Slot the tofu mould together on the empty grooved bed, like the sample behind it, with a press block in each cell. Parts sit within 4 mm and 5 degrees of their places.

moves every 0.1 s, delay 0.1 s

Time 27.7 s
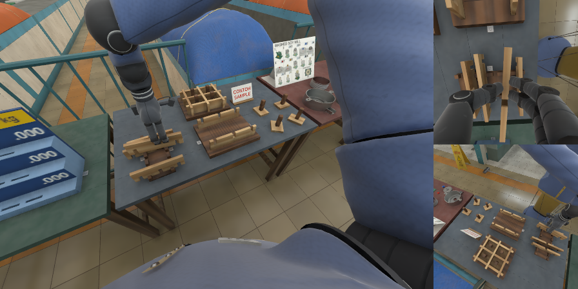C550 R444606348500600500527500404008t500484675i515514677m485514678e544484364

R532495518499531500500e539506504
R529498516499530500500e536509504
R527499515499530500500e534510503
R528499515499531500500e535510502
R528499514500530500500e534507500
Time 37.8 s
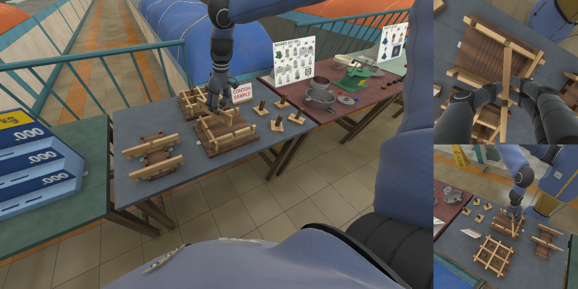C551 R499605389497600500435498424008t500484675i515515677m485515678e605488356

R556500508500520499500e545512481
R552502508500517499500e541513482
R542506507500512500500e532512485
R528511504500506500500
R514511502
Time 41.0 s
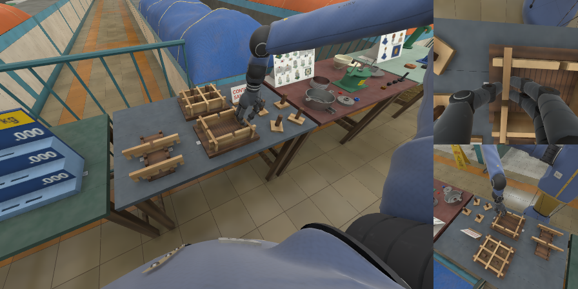C551 R535629396498600499410498456011t500483676i515516678m485517678e628506351

Rt500497500
Ri500502500
Ri500502500m500502500
R499496498t500499500i500502500m500502500
R498486498t500498500
R495475498500499500500t500498501
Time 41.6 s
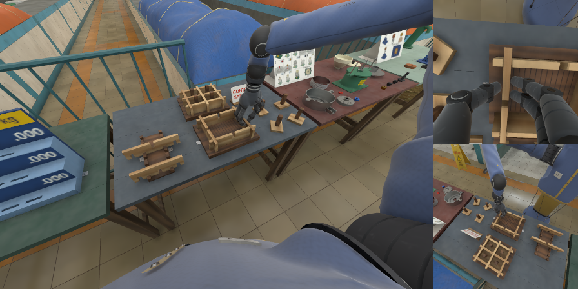C551 R535629396498600499410498456018t500479676i515520678m485520678e628506351

R480471494500494500500e487484501
R463475489500488500500e474481508
R450483486500484499500e463484515
R444492484500481499500e457490519
R443497483500478500500e455492519
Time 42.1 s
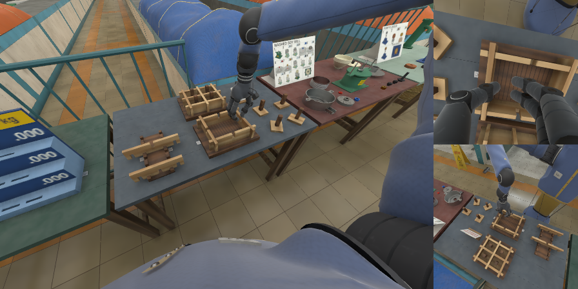C551 R524617393498600499416498446021t500477677i515520678m485521678e618497353

R443498483500476500500e454493518
R443498483500474500500e452494517
R443499483500473500500e451496515
R442499483500472501500e449494512
R443499483500473501500e449494509
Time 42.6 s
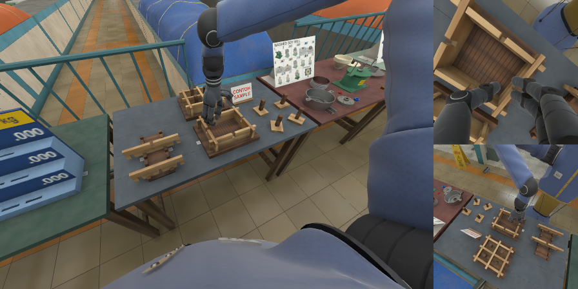C551 R491616383500600499453499412021t500477677i515521678m485521678e590491363

R443498483500473500500e448496508
R443499483501473500500e447497506
R442499482501473501500e447496503
R443499483500474501500e447496500
R443499483500477501500
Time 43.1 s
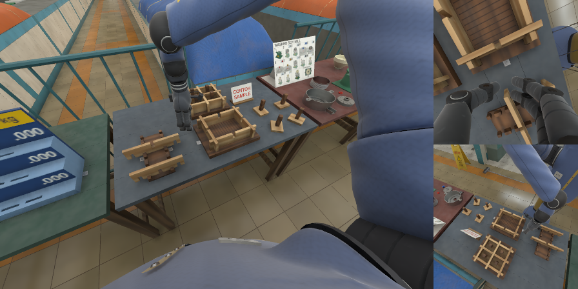C551 R463616375501600500498500400021t500477677i515521678m485521678e560487365

R444500483501479501500
R447505484501482501500
R453510486500486501500e454507497
R467516490500491501500
R482518494501495501500
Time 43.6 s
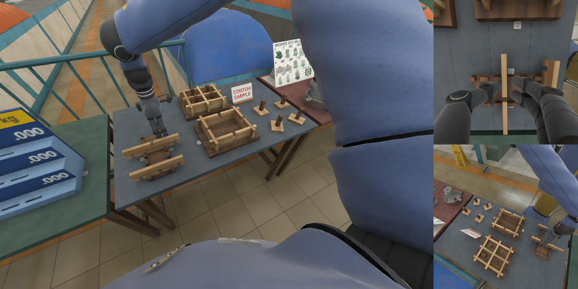C551 R434618366501600500537500407021t500477677i515521678m485521678e531487364

R493511497
R498503498
R500499499500500500500
R500499499
hold
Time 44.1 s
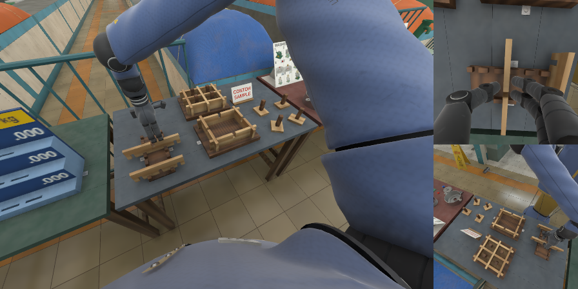C551 R427624364500600500543500410021t500477677i515521678m485521678e526490364

R500501499
R500508499
R500517499
R499521499
R499518499
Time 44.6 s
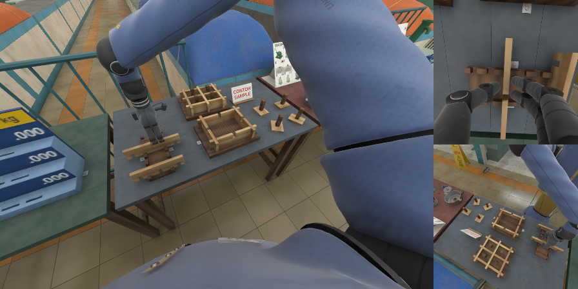C551 R427628364500600500543500410021t500477677i515521678m485521678e525493365

R499510498
hold
hold
hold
Rt500505500i500496500m500496500
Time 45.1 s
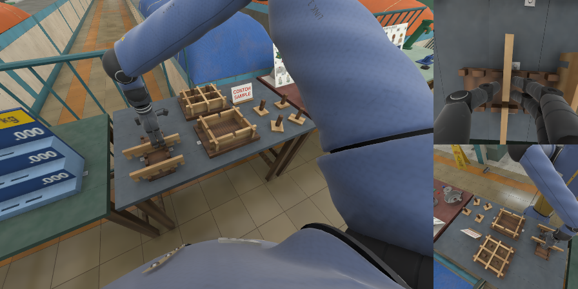C551 R427634364500600500543500410021t500477677i515521678m485521678e524497367

Rm500495500
Rt500506500i500496500m500495500
Rt500504500i500496500m500495500
Rt500507497i500495498m500495498
Rt500517492i500487495m500487494
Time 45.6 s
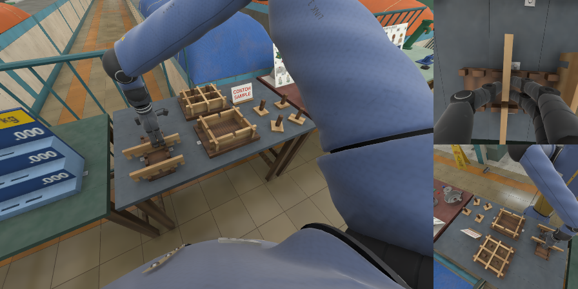C551 R427633364500600500543500410011t500483677i515517678m485517679e524497367

R500498499t500523488i500483493m500482492
R500488499t500520490i500485494m500484493
R499474499t500521490i500483493m500482493
R499459499t500522490m500481492e507475490
R502450500t500522489e511470487
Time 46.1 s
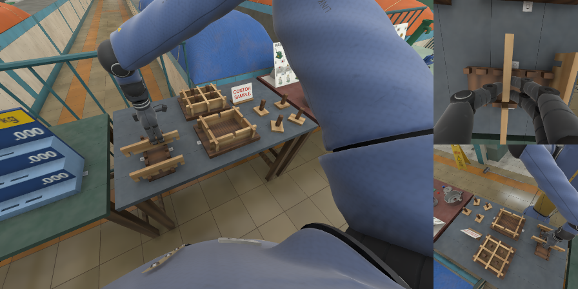C551 R427626364500600500543500410008t500485676i515515677m485515678e525494365

R516451505e525472490
R534459511e540477494
R549475517499500500500e550485498
R557490519e555493501
R559497520e555499501
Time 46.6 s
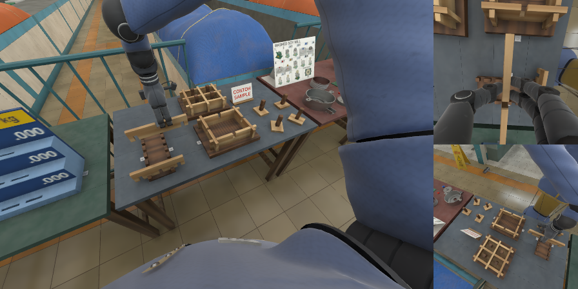C551 R443607370500600500544500410008t500485676i515515677m485515678e543479361

R559498520t500521490m500482492e555500499
R560498519499500500500e555501497
R560498519e554501495
R559499519e550502493
R559499520e549503491
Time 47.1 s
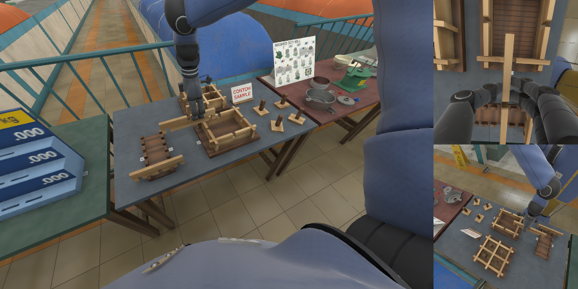C551 R476606381499600499544500410008t500485676i515515677m485515678e573478359

R558498520499500499500e548504490
R558498519e546505488
R555501518e542506488
R550504516e537507490
R536508511e525509495
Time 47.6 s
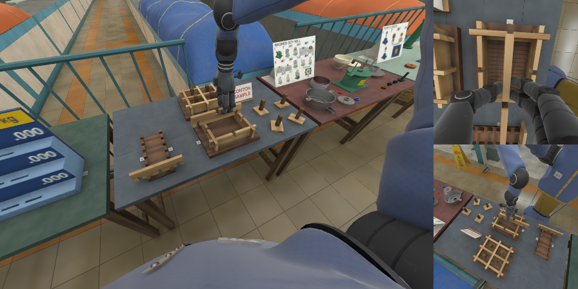C551 R505607392499600498544499410008t500485676i515515677m485515678e600480353

R522512507e514510500
R509508503e506507502
Re501503501
hold
hold
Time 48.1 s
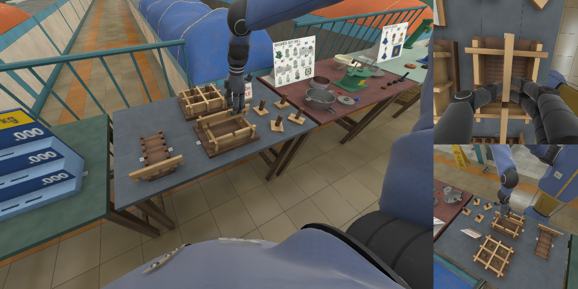C551 R516611396499600498544498410008t500485676i515515677m485515678e607483351

R499498499500501500500
hold
R499502499500500500500
R498506499500499499500
R498510499
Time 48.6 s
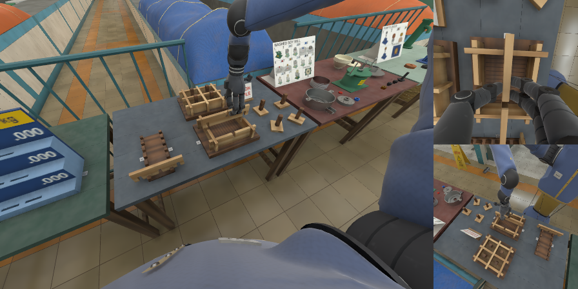C551 R516612396500600498543498410008t500485676i515515677m485515678e607483352

R498511499
R499512499
R499513499e506522510
R499515499e508528512
R500517499e504521509
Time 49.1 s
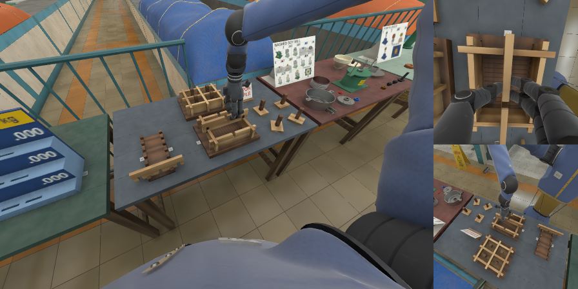C551 R516619396500600498544498410008t500485676i515515677m485515678e607489355

R499517499e500514507
R499515499e499512506
R499513498e499511506
R499510499e500509504
R499506499
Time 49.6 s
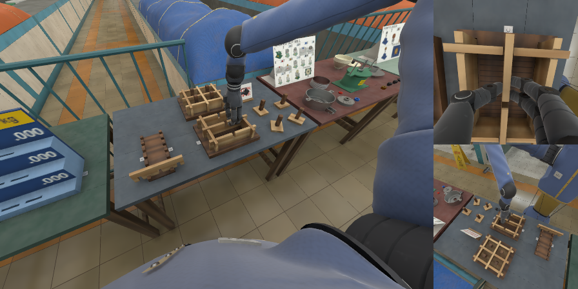C551 R516629396501600498544498410008t500485676i515515677m485515678e607497359

hold
hold
hold
R499500499t500511496i500491497m500490497
Rt500499500i500499500m500499500
Rt500499500i500501500m500501500
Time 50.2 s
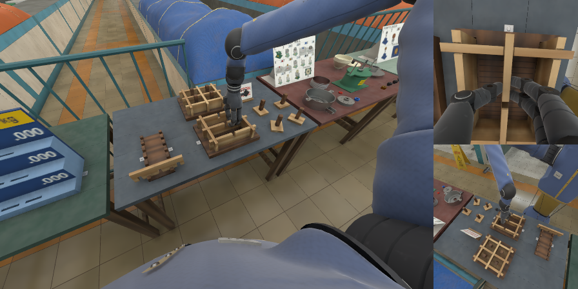C551 R516630396500600498544498410008t500485676i515515677m485515678e607497359

Rt500498500i500503500m500503500
Rt500497500i500504500m500504500
hold
Ri500501500
Rt500498500i500501500
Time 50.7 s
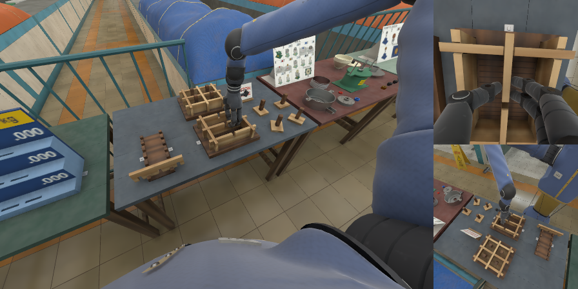C551 R516631396500600498544498410017t500480676i515520678m485520678e607498359

R499491498t500498500
R498478498m500501500
R490469491i500501500
R476467479e488481496
R463474468e477483501
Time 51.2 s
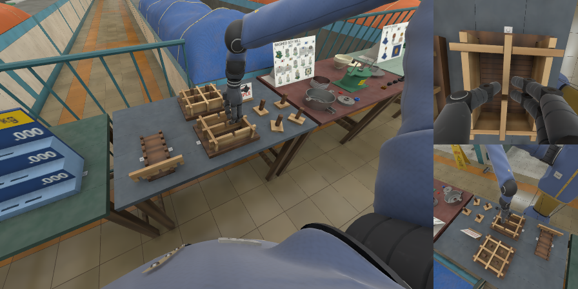C551 R514623394500600498544498410020t500478676i515520678m485521678e607494357

R455486463e470490507
R450495459e466496511
R450498459500500500500e463498512
R451499459e461498511
R450499458500500501500e458498510
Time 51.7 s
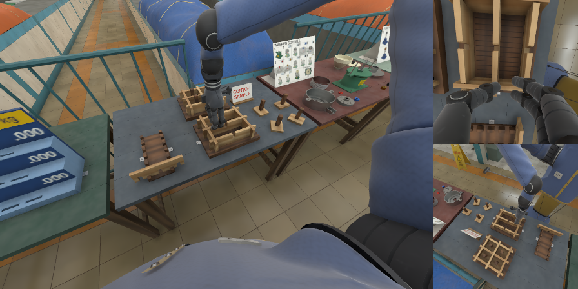C551 R491616375501600499544498410020t500478676i515521678m485521678e590487361

R450499458e456498508
R451499458500500501500
R451499458
R451499459
R452503459e447502502
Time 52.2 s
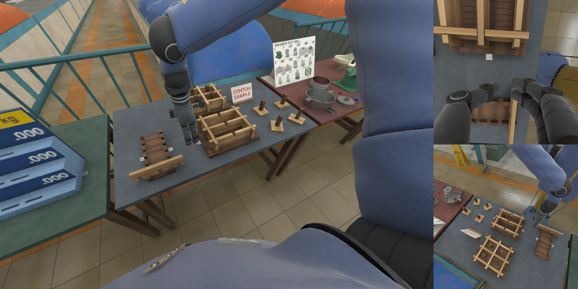C551 R465616352500600500543500410020t500478676i515521678m485521678e563485364

R454507462500500501500
R464512470
R478518480
R489517490
R496508497
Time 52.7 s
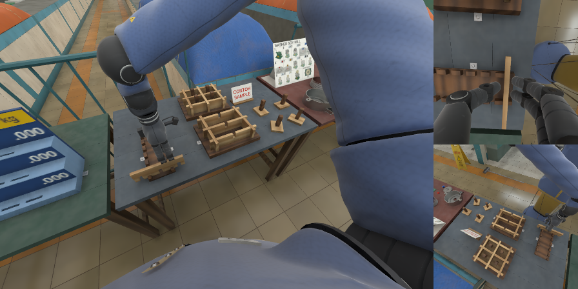C550 R445622335500600500543500410020t500478676i515521678m485521678e538489366

hold
R499499498501500500500
R499499498
R499499499500500500500
R499504500
